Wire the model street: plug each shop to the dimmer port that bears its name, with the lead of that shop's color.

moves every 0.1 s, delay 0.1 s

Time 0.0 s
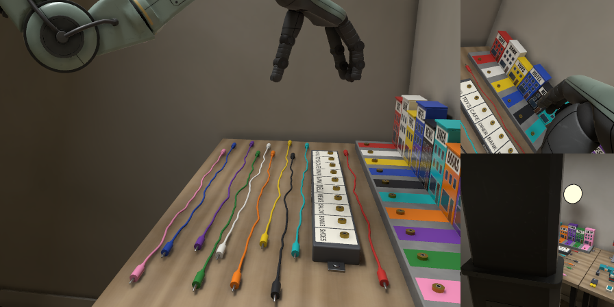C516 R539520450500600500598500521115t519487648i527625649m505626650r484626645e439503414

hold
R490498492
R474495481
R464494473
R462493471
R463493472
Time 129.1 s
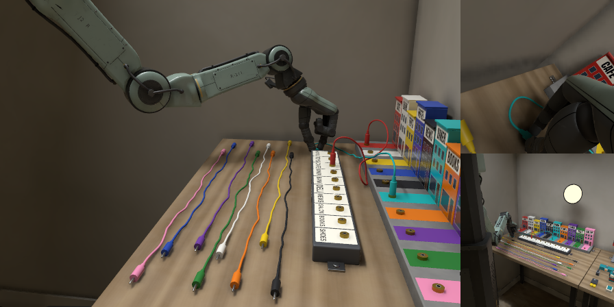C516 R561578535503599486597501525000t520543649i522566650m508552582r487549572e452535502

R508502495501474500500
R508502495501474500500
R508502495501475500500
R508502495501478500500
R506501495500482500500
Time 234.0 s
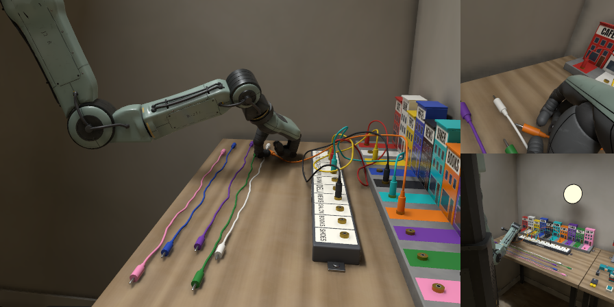C516 R530584526490593535594497534008t523537628i524576630m507552590r487549579e425551484

Ri500495500
Ri500495500
Ri500495500
Ri500495500
R500505501t499502501i500495500
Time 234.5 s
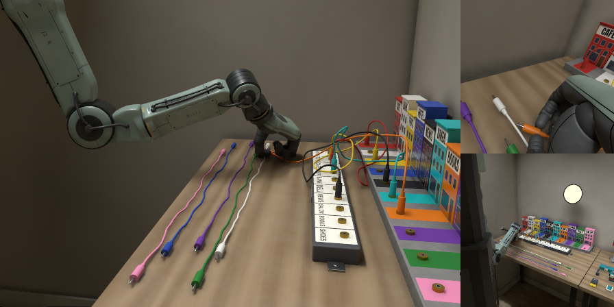C516 R530584526490593535594497534002t523540628i524570631m507552590r487549579e425551484

Rt499503501i501495500
Rt499499501i500499500
Rt500503499i501496498m500500499r500500499
Rt500507498i501493496m501500496r500500496
Rt501510497i502491495
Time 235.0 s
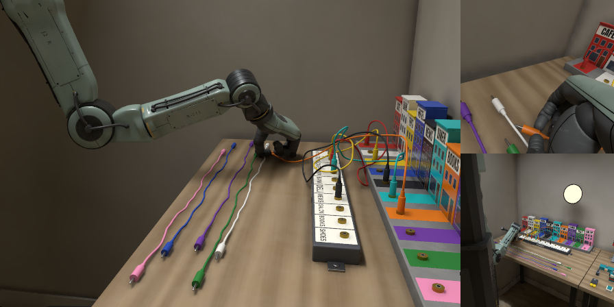C516 R530584526490593535594497534000t523540628i525566631m508552589r487549579e425551484

R500504501t500509497m500500496r500500496
R500498500t500509497m500500496r500500497
R501489499499500500500i501492496m500500496r500500497
R501475493496500499500m500500496r500501497
R501464485492501497500t501507497i501494497m500500496r500501497
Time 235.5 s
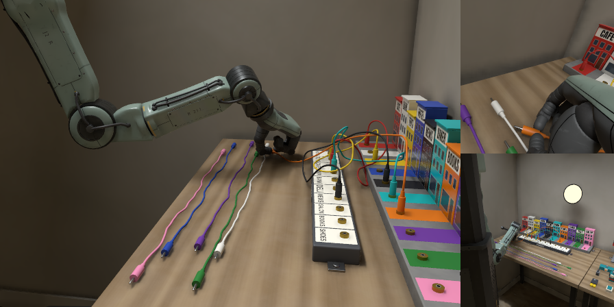C516 R530580526490594534594498534000t522541628i525565630m508552582r487549573e426551484

R502462471488501495500i501493496m500500496r500501497
R503464458484501495500t501509497i501492496m500500497r500501497
R504469449482502494500t501509496m500501497
R504476444481502494500r500501498
R504481442479502494500m500501499r500501499
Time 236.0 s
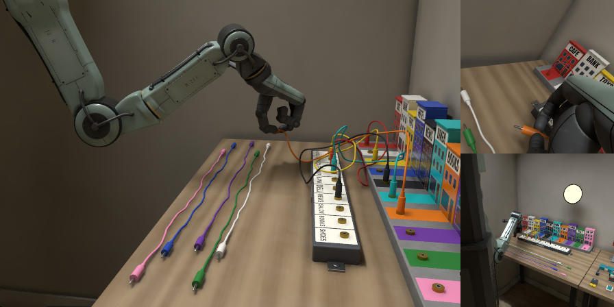C516 R532562504501600508595497532000t522541628i525565631m508553576r487551568e430549483

R505484442479502493500
R505487441478502493500
R504489440477502493500
R504490440477502493500
R504491440477502492500
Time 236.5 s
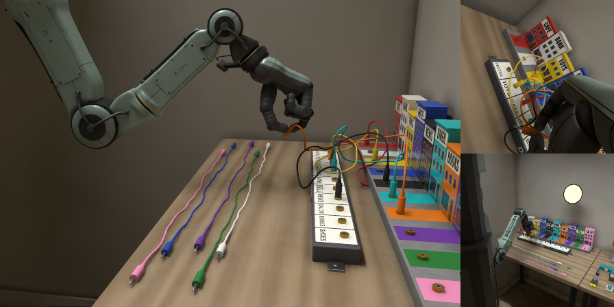C516 R534554470513594468596497529000t522541628i525565631m508554576r487551568e430549479

R504492440477503492500
R503493439477503492500
R504494439478502492500
R504495439478502493500
R505497438479502493500
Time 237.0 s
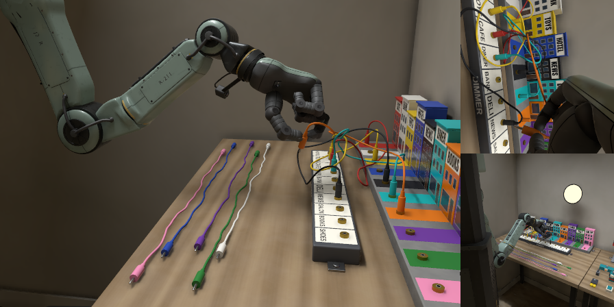C516 R536549435523571433596495527000t522541628i525565631m508554576r487551568e424551476

R507500439480502493500
R515512449481502493500
R524527463482502493500
R522534480487501495500
R512535493
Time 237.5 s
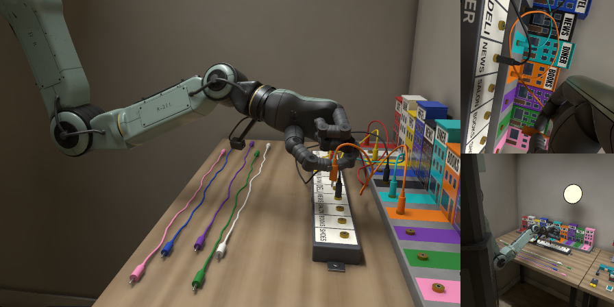C516 R544555407525542413597493525000t522541628i525565631m508554576r487551568e422552472

R504525499
R500511500
R500502500
Rt500505498i501494497
Rt500504499i501496498
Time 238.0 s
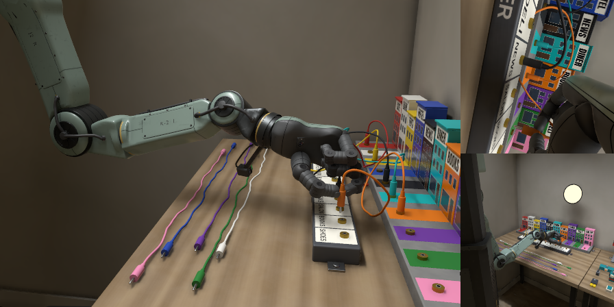C516 R547563406526539412596492525000t522541628i525565631m508554576r487551568e421552472

R501502500498500500500t500506497i501493496
R502504500497500500500t501508496i501492495
R503505500497500500500t501509496
R502505500
R500505500i502491496
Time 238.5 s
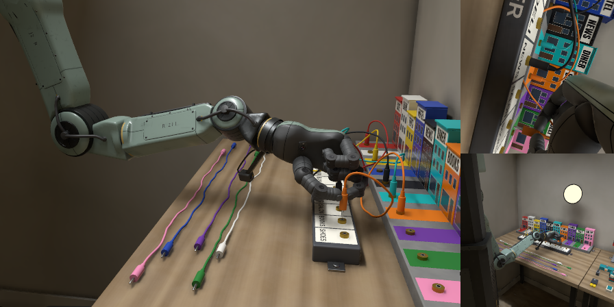C516 R547565406526536410596493525000t522541629i525565631m508554576r487551568e422552472

R499504500
R500503500
R500503500
Rt501510495i501490494
R499502500t502512494i502489493
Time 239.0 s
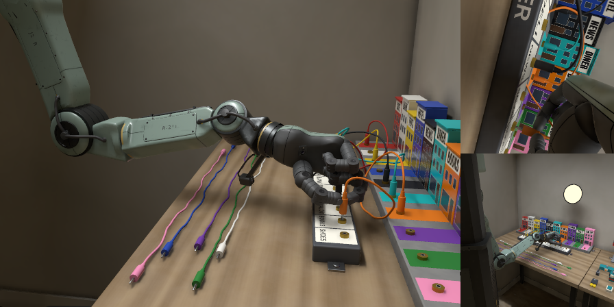C516 R548566406526535410596493526000t522541629i526565631m508554576r487551568e422552472

Rt502514493i502487492
Rt503515492i502486491
Rt503516492i499483488
Rt504517491i500482488
R500502500500500499500t504516492i503484490
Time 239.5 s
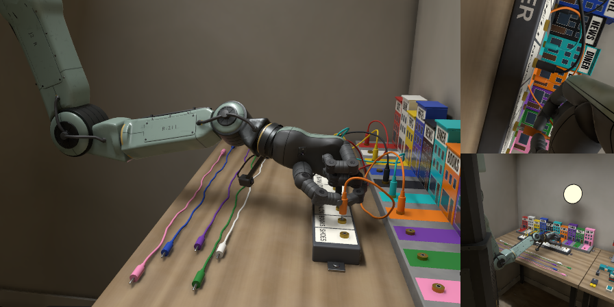C516 R547567406526536410596493525000t521542628i525565631m508554576r487551568e421552473

R501506500501500497500t504512494i503487492m500501499r500501499
R500509500
R499511500t505515493i503485491
R500511500t505518491i504483489
R500513500t506520490i504481487
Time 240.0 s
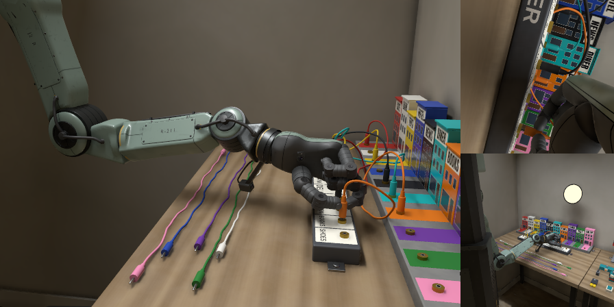C516 R547568406527535411596490525000t519542628i525565631m508555575r487552567e421552473

R500513500t507522488i505479485m500500501
R500510499t506524486i505477483
R499506500500500500500
R500502500i505477484
R500501500
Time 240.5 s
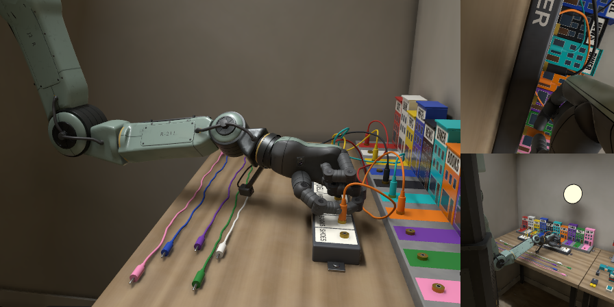C516 R547571406528535411596490526000t519542628i525565631m508555576r487552567e420552473

hold
hold
R500500500t503513494i502487493
R500499501t500500499i500499500
R498493508t499499500i499501500
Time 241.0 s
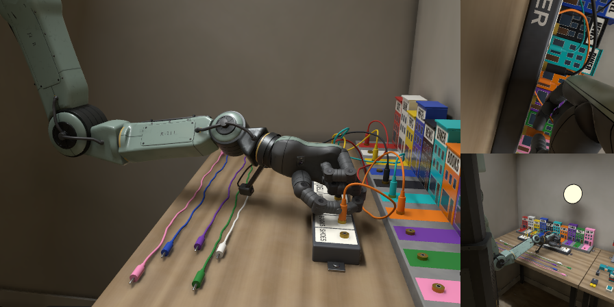C516 R547570406527535411596490526000t520542629i528565632m508555576r487552567e420552473

R495485517502500500500t499499500
R493475530508501501500t500499500i500501499
R491470542514503501500t501497500i499506499m500499504r500498504
R491475551519503502500t502494500i498509499m500500507r500497507
R491481557521503502500t502493500i498509499m500500507r500497509
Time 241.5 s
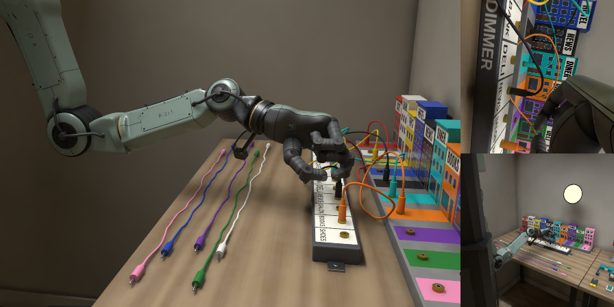C516 R544560422525549417597487522003t520540628i525569631m508554578r487551569e418553476

R491487560523504502500t502496500m500500507r500498508
R490492560524504503500t501500500i500502500m500499506
R490496560525504503500m500500503r500500503
R491499559525504503500m500500502
R491501558525504503500m500499502r500500501
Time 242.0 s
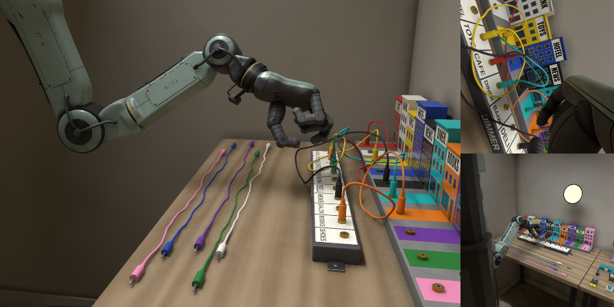C516 R538556456518581445598484509010t522536628i524576630m508553587r487548579e421552481

R491503558526504502500r500500501
R491505558526504502500
R491505559525504503500
R491507559525504503500
R491508559525504502500
